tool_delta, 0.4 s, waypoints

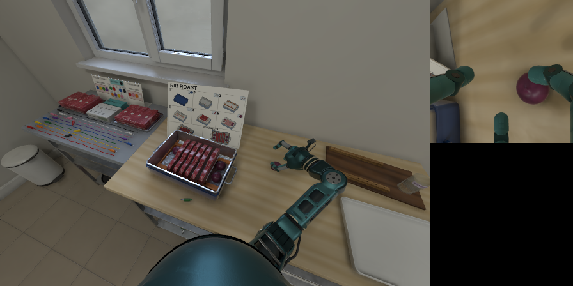R 292 562 436, -26 73 63, 29 68 -67, 68, tips 0 -43 152, 37 21 153, -37 21 153. Base. Head 0 47. Camera 639, 0 73 68, 100 0 0

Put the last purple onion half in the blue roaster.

R499489512442498498501t500500500i500500500m500500500
